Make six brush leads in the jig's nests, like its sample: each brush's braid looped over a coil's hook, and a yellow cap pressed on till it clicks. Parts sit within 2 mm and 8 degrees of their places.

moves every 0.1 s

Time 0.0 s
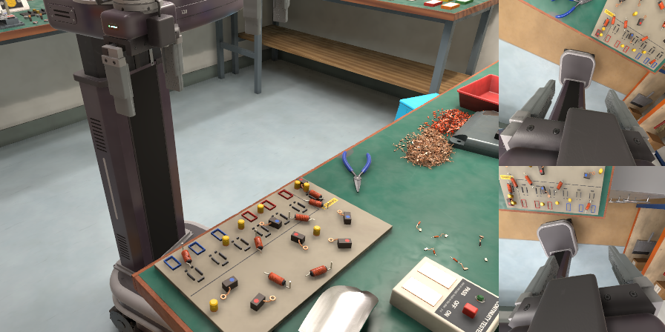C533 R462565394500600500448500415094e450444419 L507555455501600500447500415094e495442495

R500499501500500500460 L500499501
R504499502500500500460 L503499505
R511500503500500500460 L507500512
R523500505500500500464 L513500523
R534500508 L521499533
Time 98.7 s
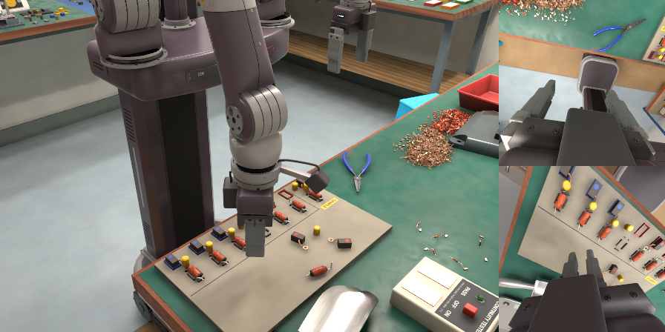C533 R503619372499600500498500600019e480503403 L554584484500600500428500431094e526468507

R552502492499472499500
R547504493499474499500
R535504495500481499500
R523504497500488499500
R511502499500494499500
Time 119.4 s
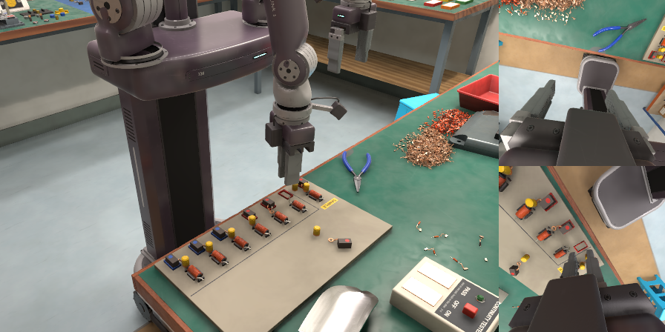C533 R518621424500600499468501595019e495498432 L554584484500600500428500431094e526468507

R508504515500515499500
hold
hold
hold
hold
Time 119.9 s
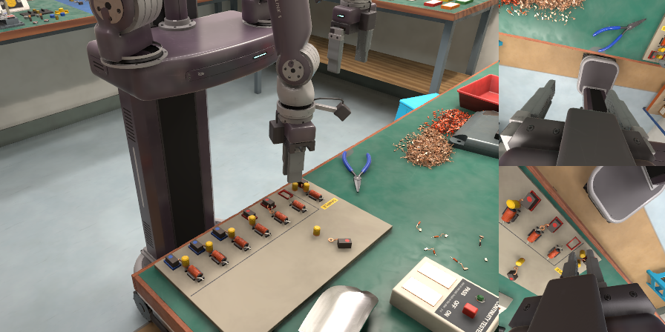C533 R520621426500600499476501597019e496499435 L554584484500600500428500431094e526468507

R499505500
R499510500
R499511500
R499509500
R499506500
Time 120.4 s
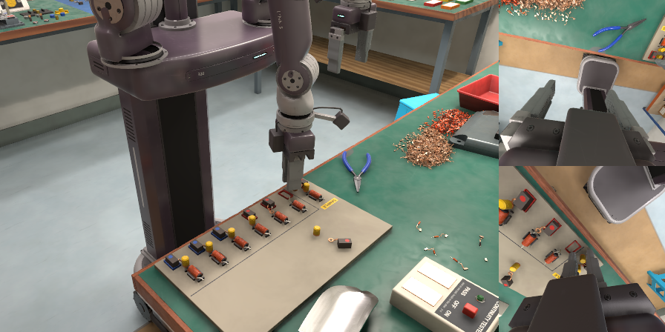C533 R520626426500600500476501597019e498502434 L554584484500600500428500431094e526468507

R500503501
R499501501
hold
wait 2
R500499500500500500488
hold
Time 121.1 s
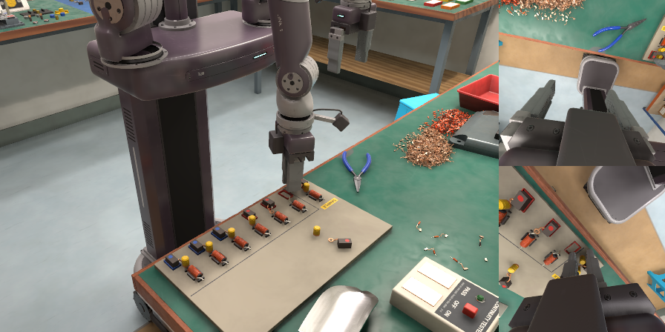C533 R520627426500600499476501597018e499503434 L554584484500600500428500431094e526468507

hold
hold
R498494501
R498484501
R496480495500500500504
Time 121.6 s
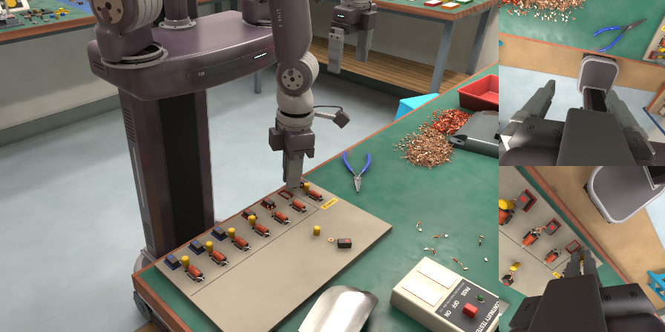C533 R520624426500600499476501597011e498501434 L554584484500600500428500431094e526468507

R489483485
R482490474
R476496465
R476501464
R480504471
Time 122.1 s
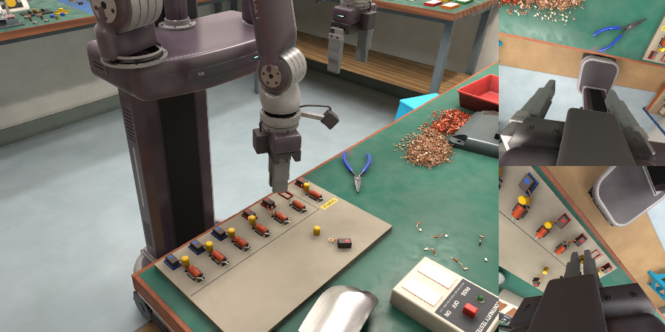C533 R511619412501600500476500597011e490497425 L554584484500600500428500431094e526468507

R486506481
R492506491
R497503496
R499501499
hold
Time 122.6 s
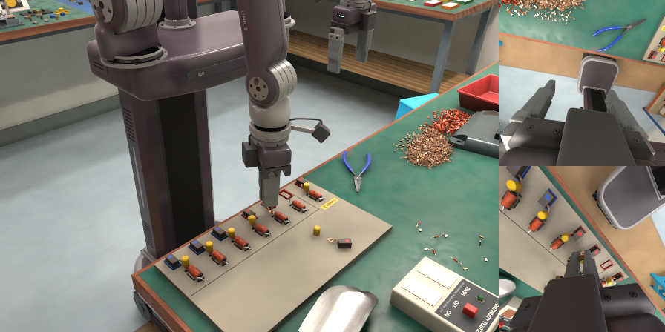C533 R507622407500600500476500597011e488499420 L554584484500600500428500431094e526468507

hold
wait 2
R499501501
R499502501
R499502500
R499502500
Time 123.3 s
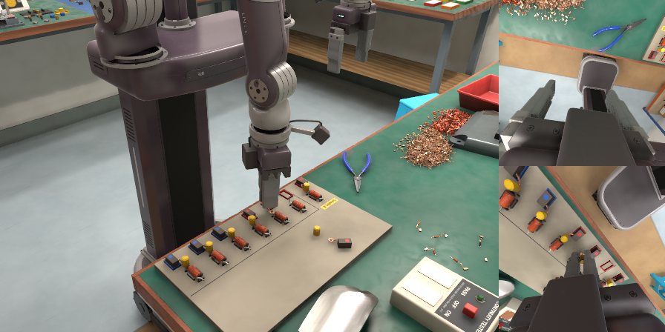C533 R507623407500600500476500597011e489499420 L554584484500600500428500431094e526468507

R499502501
R499502501
R499502500
R499502500
R499503500
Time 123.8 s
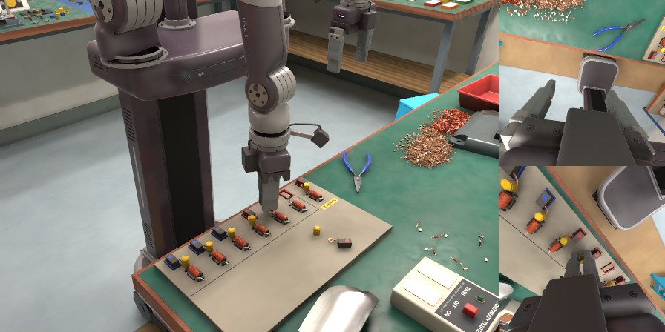C533 R507624407500600500476500597011e489501419 L554584484500600500428500431094e526468507

R499503501
hold
hold
hold
R500499500500500500510
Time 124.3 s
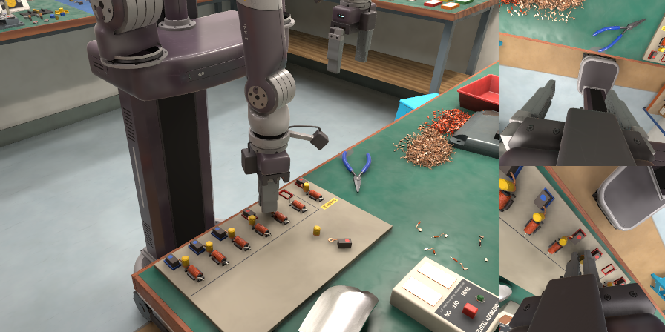C533 R507625407500600500476500597011e490501419 L554584484500600500428500431094e526468507

R500499500500500500508
hold
R499495501
R499491500
R502492494
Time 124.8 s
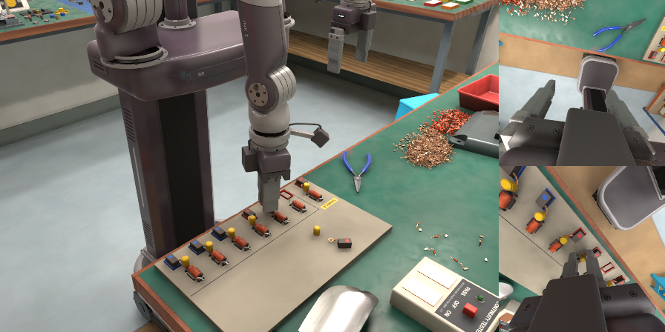C533 R507624407500600500476500597019e489500420 L554584484500600500428500431094e526468507

R504497490
R503502492
R501504497
hold
hold
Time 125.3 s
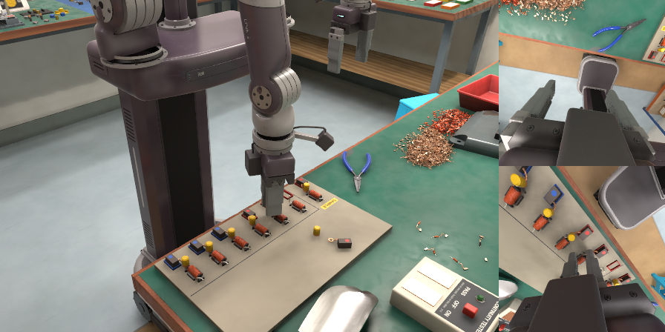C533 R508624403500600500476500597019e489501418 L554584484500600500428500431094e526468507

hold
hold
R500502501
R500505501
R499507500
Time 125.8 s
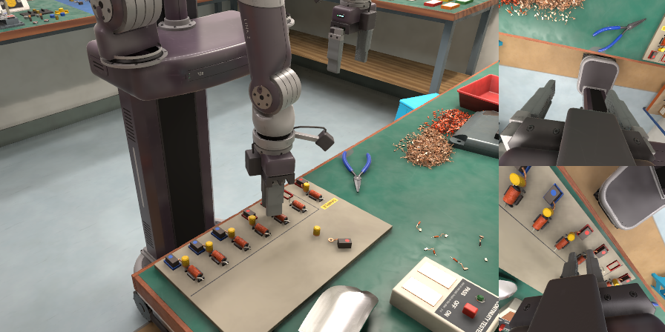C533 R509624404500600500476500597019e489501418 L554584484500600500428500431094e526468507

R499509500
R499510501
R499511501
hold
hold
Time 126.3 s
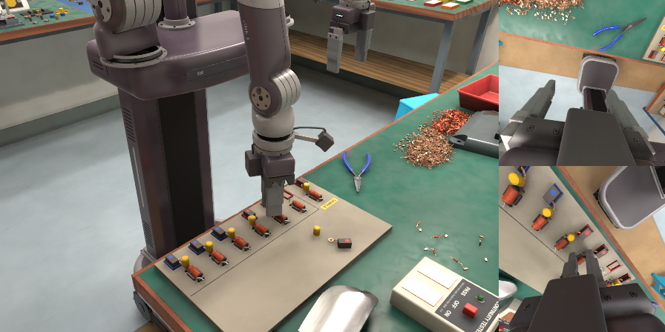C533 R509624404500600500476500597019e489502417 L554584484500600500428500431094e526468507

hold
hold
hold
R499501500
R501492499
R510487494500502500500
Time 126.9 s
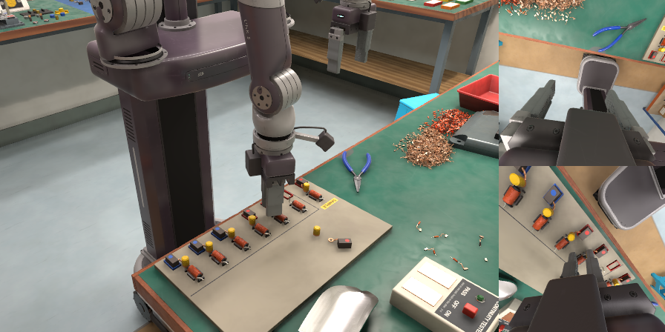C533 R509623403500600500476500597019e489501418 L554584484500600500428500431094e526468507

R521485488500505499500
R534489481500507500500
R546493474499509500500
R551498471499510500500
R550501471500510499500
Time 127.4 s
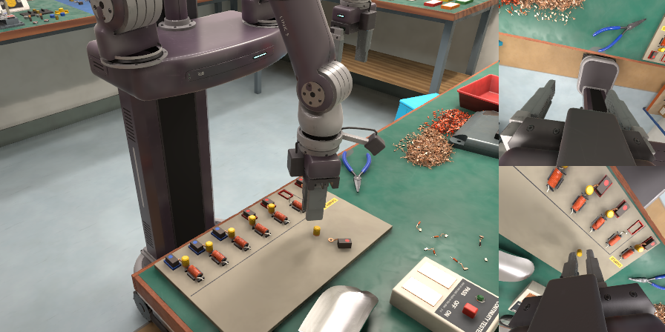C533 R528619392499600500489500599019e495505416 L554584484500600500428500431094e526468507

R541504476500508499500
R529506484499506499500
R515504492
hold
R499499500500500499500
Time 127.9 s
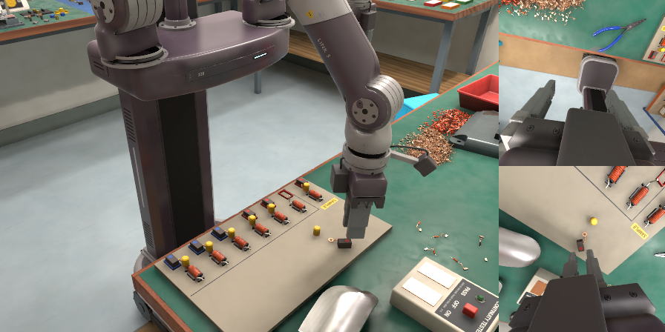C533 R542621385500600500498500600019e500515414 L554584484500600500428500431094e526468507

hold
hold
R500508500
R500515500
R499515500
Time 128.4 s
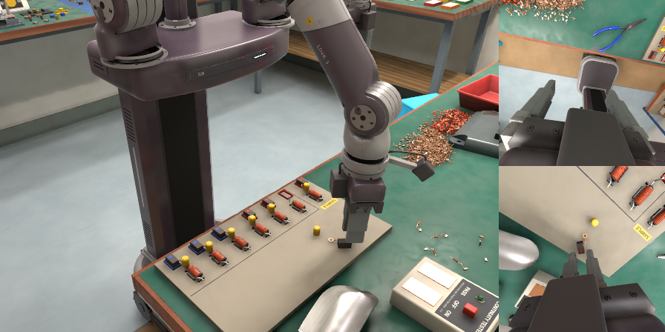C533 R542624385500600500498500600019e501518413 L554584484500600500428500431094e526468507

R499510500
R499507501
R499503501
hold
hold
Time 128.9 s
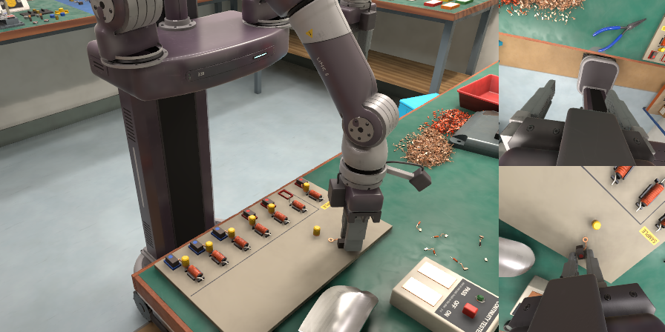C533 R542627385500600500498500600019e501520412 L554584484500600500428500431094e526468507

hold
R500499500500500500481
hold
hold
hold
R499494500
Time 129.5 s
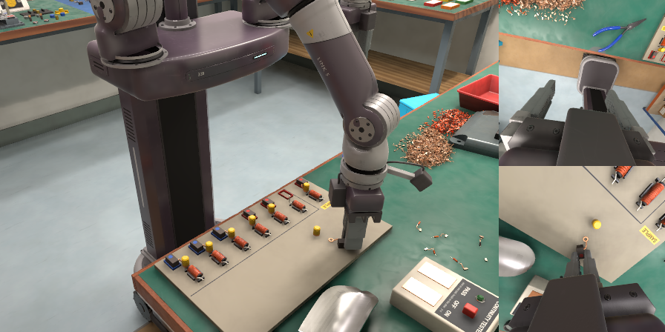C533 R542627385500600500498500600011e501520412 L554584484500600500428500431094e526468507

R499484500
R497480503500496500500
R494486508500489500500
R490492514500478500500
R485494521500465500500
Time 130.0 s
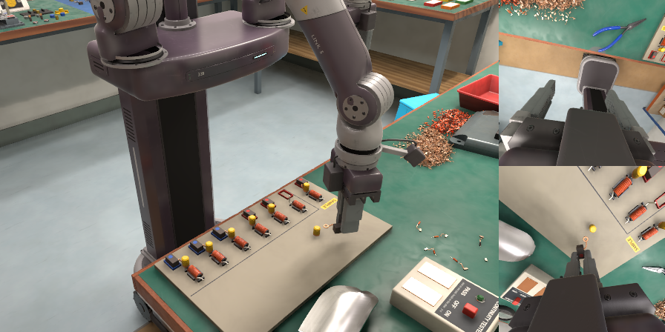C533 R539621389501600500475501597011e499513415 L554584484500600500428500431094e526468507

R482495526500457500500
R481496528500454500500
R480496529500452501500
R480498528500452501500
R480499528500452501500
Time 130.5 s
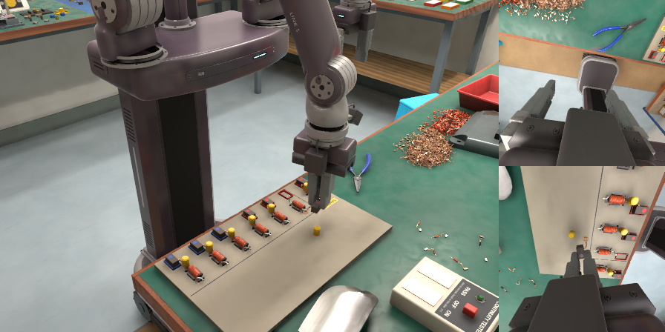C533 R529619403501600499410501543011e496504422 L554584484500600500428500431094e526468507

R480500528500453500500
R480500528501453500500
R480501528501453501500
R480502528500454501500
R481503526500455500500
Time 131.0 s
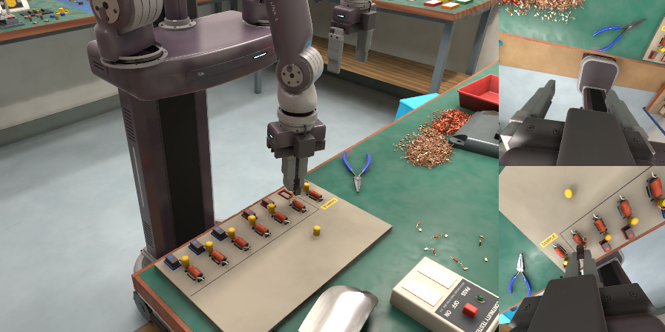C533 R518620418501600499409500459011e494499429 L554584484500600500428500431094e526468507

R484505522500462500500
R489508515500474501500
R494507509500486501500
R497503504501494500500
hold
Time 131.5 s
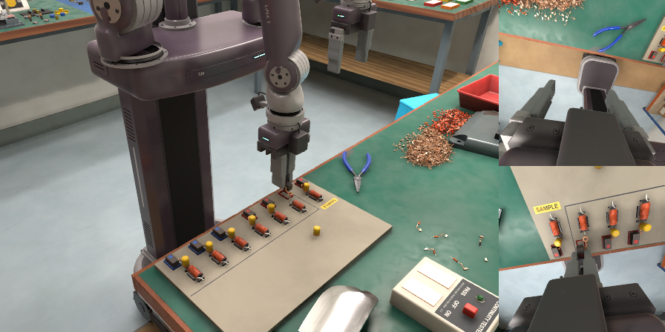C533 R515623424500600500428500431011e495499432 L554584484500600500428500431094e526468507

hold
hold
R499501500
R499503500
R499503500499500500500
R499503500
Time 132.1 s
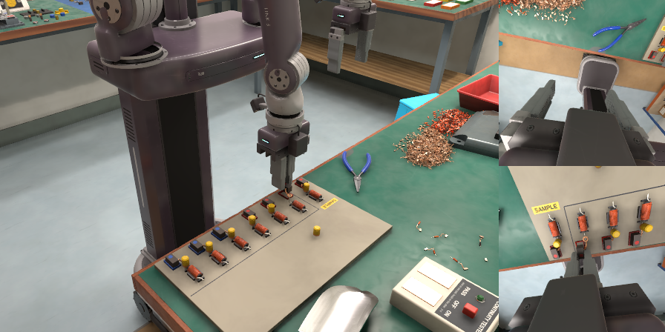C533 R515624424500600500428500431011e495500432 L554584484500600500428500431094e526468507

R499503500
R499504500
R499505500
R500505501
R500503501
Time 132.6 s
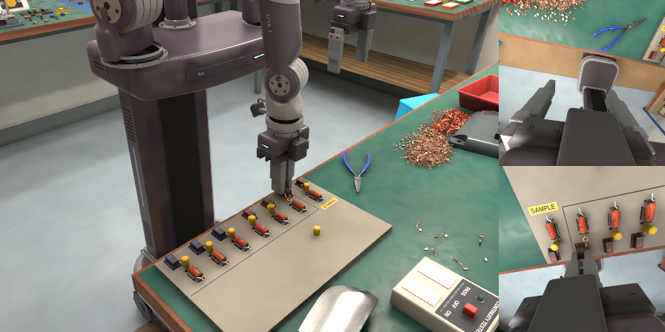C533 R515627424500600500428500431011e497503431 L554584484500600500428500431094e526468507

R499502500
R499502500
hold
R499499500
hold
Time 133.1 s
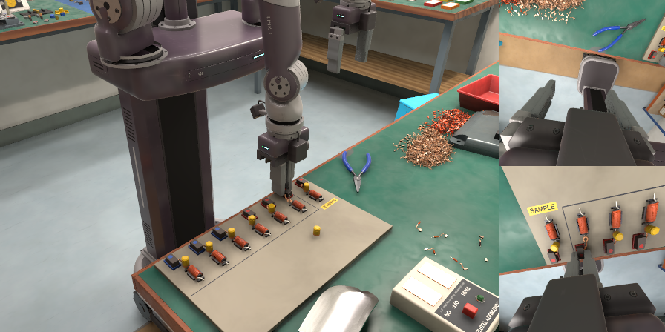C533 R515628424500600500428500431011e497503431 L554584484500600500428500431094e526468507

hold
hold
hold
hold
R499499500500500500510
R499499500500500500508
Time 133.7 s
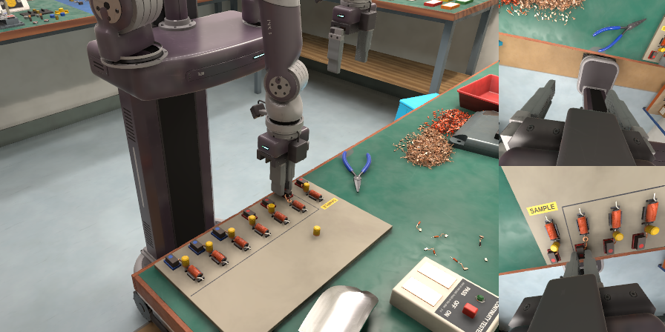C533 R515628424500600500428500431021e497503431 L554584484500600500428500431094e526468507

hold
hold
R500499501
R500491501
R500482499
R503480491
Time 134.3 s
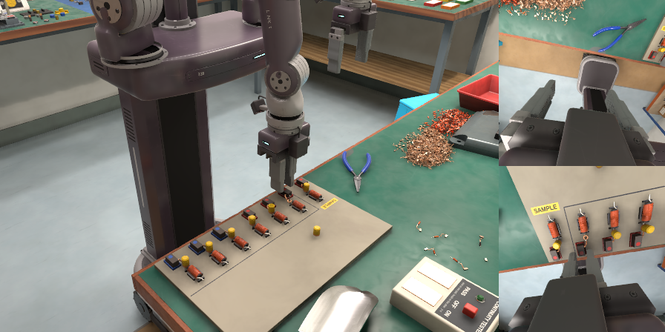C533 R515624423500600500428500431019e495500432 L554584484500600500428500431094e526468507

R507485480
R514489466
R520493455
R522497450
R521501450
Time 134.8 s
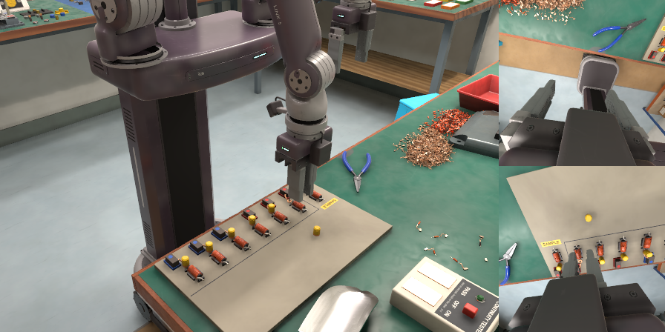C533 R523619405500600500428500431019e494501422 L554584484500600500428500431094e526468507

R517504459
R513506470
R507504483499500499500
hold
hold
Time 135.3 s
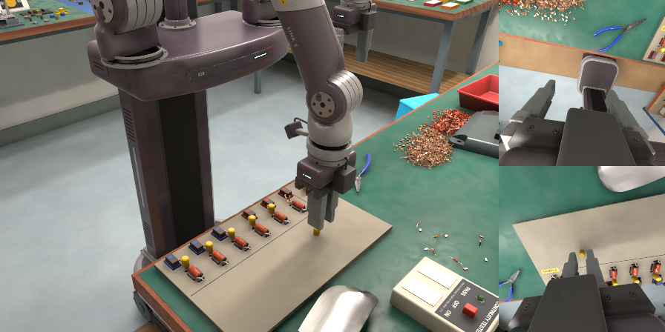C533 R529621391500600500428500431019e495507415 L554584484500600500428500431094e526468507

hold
R500505501
R500511501
R500512501
R500509500
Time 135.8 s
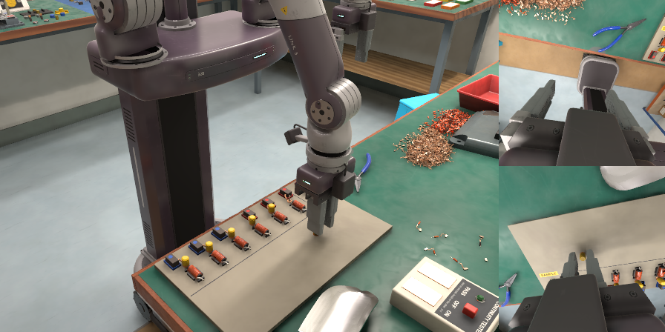C533 R529625391500600500428500431019e496510415 L554584484500600500428500431094e526468507

R499506500
hold
R499501501
hold
hold
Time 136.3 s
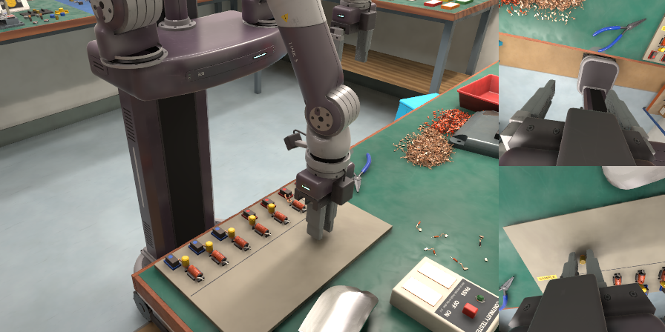C533 R529627391500600500428500431019e497512414 L554584484500600500428500431094e526468507

hold
R499499500500500500488
hold
hold
hold
R500493501
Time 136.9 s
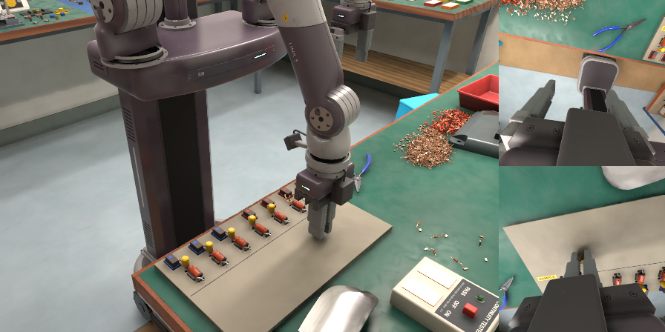C533 R529627391500600500428500431011e497512414 L554584484500600500428500431094e526468507

R500483501500500500504
R496480507
R491484518
R486490532
R481495543
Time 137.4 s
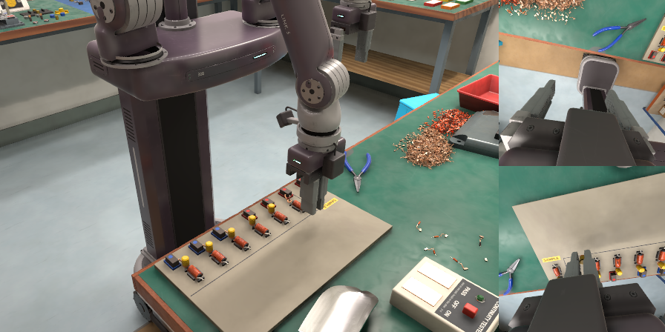C533 R525619401501600499428500431011e494503419 L554584484500600500428500431094e526468507

R480500544
R484505535
R489507523
R494506513
R497503506
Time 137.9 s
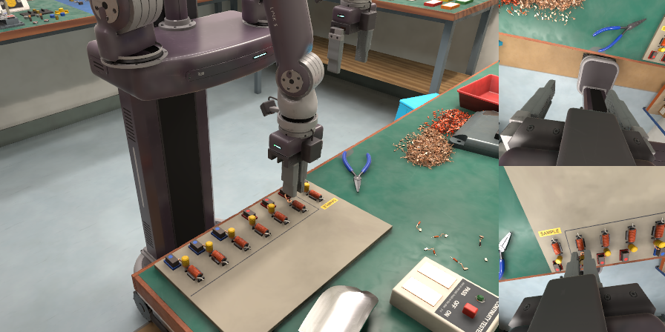C533 R519622414500600500428500431011e494500427 L554584484500600500428500431094e526468507

R498501502
hold
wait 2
R500500500
R499501501
R499502501
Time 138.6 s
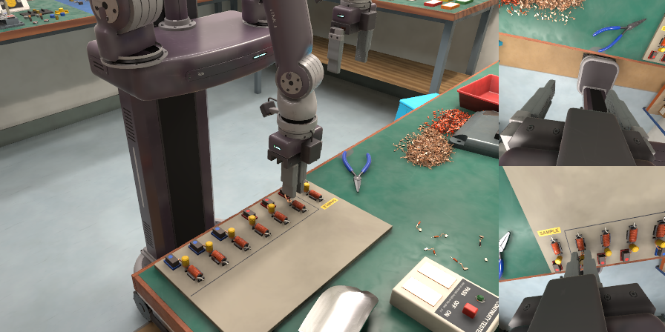C533 R519622415500600500428500431011e495501427 L554584484500600500428500431094e526468507

R499502500
R500502500
R500502500
R499502500
R499502500
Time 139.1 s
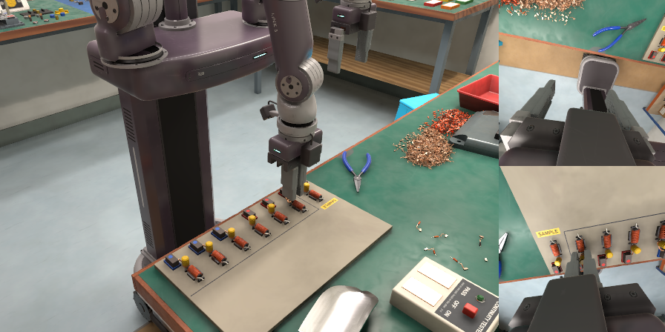C533 R519624415500600500428500431011e495502426 L554584484500600500428500431094e526468507

R499502501
R499503501
R499503501
hold
hold
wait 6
